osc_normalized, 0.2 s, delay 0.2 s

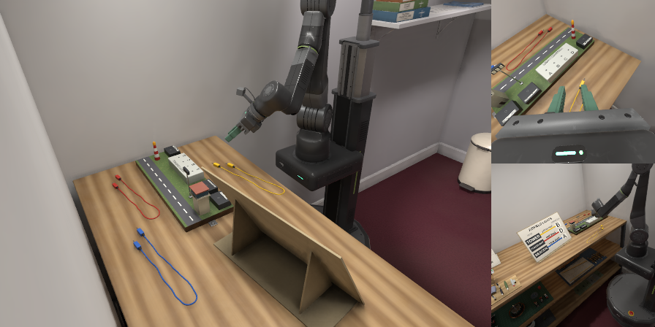R 455 1 155, 51 -51 -69, -70 -71 0, 30. Base. Camera 956 954 690, -43 -74 -52, -85 53 -4

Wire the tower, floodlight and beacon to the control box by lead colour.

[0.002, -0.001, -0.001, 0.000, 0.000, 0.000, 0.45, 0.074, -0.041, 0.015]
